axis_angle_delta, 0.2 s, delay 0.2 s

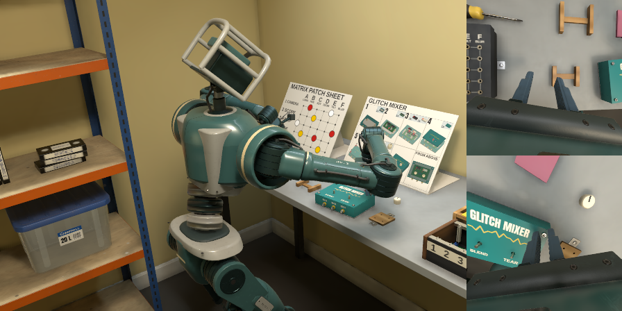R 494 -180 58, 1 2 -100, 68 -73 -1, 15. L 425 162 114, 45 -9 -89, -18 -98 0, 40. Base. Camera -654 -1226 828, 47 80 -37, 84 -53 -9

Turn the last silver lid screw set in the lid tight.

right position: 0.0 0.0 0.0; rotation: 0.00 -0.02 1.00 55.0
left position: 0.0 0.0 0.0; rotation: -0.08 0.81 0.59 0.1
base: 0.0 0.0 0.0
